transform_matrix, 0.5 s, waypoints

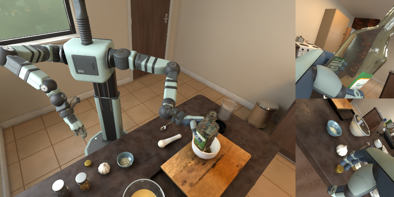R 456 76 125, 0 1 -100, 57 82 1, 45, tips 13 10 104, 20 67 105, 6 68 105, -8 34 55. L 520 657 290, 86 47 -20, 40 -86 -30, 55, tips 12 -4 105, 17 -73 105, 3 -71 106, -11 -73 103. Camera 953 463 794, -78 -8 -62, -13 99 3
right matrix: -0.818 0.575 0.002 0.456 0.575 0.818 0.011 0.076 0.005 0.010 -1.000 0.125; gripper: 0.045; thumb: 0.013 0.010 0.104; index: 0.020 0.067 0.105; middle: 0.006 0.068 0.105; ring: -0.008 0.034 0.055
left matrix: 0.310 0.404 0.861 0.520 -0.178 -0.865 0.470 0.657 0.934 -0.299 -0.196 0.290; gripper: 0.055; thumb: 0.012 -0.004 0.105; index: 0.017 -0.073 0.105; middle: 0.003 -0.071 0.106; ring: -0.011 -0.073 0.103

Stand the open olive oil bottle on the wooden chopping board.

right matrix: -0.819 0.574 0.007 0.455 0.574 0.819 0.007 0.077 -0.001 0.010 -1.000 0.125; index: 0.020 0.068 0.105; middle: 0.005 0.068 0.105
left matrix: 0.030 0.552 0.833 0.547 -0.043 -0.832 0.553 0.640 0.999 -0.052 -0.001 0.210; gripper: 0.040; thumb: 0.013 -0.033 0.103; index: 0.017 -0.049 0.103; middle: 0.004 -0.059 0.103; ring: -0.011 -0.066 0.102
